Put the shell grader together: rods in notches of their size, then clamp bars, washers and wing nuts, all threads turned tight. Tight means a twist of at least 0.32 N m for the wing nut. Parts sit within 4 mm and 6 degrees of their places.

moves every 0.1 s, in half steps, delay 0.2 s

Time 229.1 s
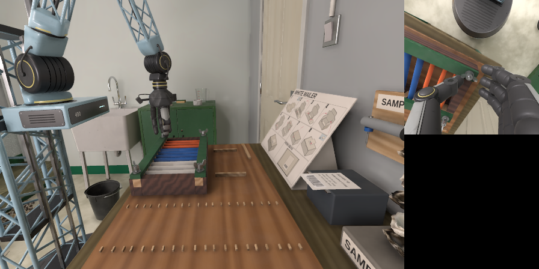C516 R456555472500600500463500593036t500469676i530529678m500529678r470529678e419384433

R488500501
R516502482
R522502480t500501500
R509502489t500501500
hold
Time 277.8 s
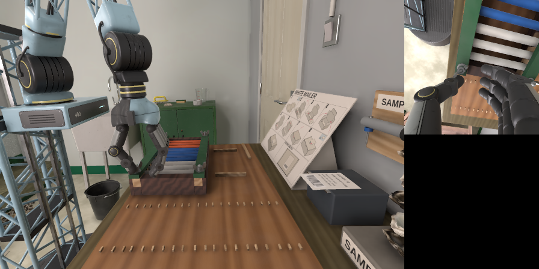C516 R457555378501600499600499510035t500471675i530528678m500529678r470529678e414386416

R497500549
R517500544
R534500535t500499500
R544500517
R548500501t500501500
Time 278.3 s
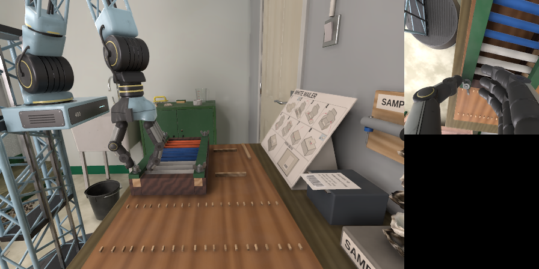C516 R456555389501600499599499510039t500467676i530528678m500529678r470529678e412384421

R544498479t500502500
R534500464
R515500454t500504499
R497500452
R477500458
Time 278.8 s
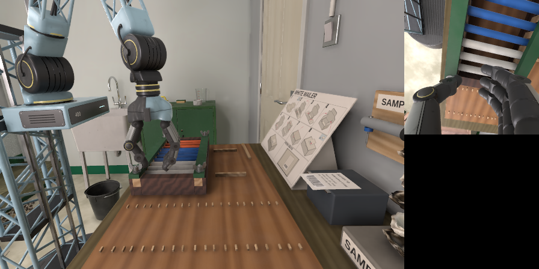C516 R466555386500600499600500510039t500467676i530529678m500529678r470529678e418387422

R463500470
R452500487
R450500505
R458500525t500498501
R472500539
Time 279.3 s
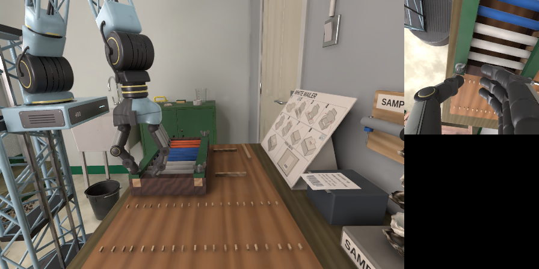C516 R459555378501600499600499510034t500471675i530529678m500529678r470529678e415387416

R491500547t500497501
R507500548
R528500539t500498500
R539500528
R547500507t500501499
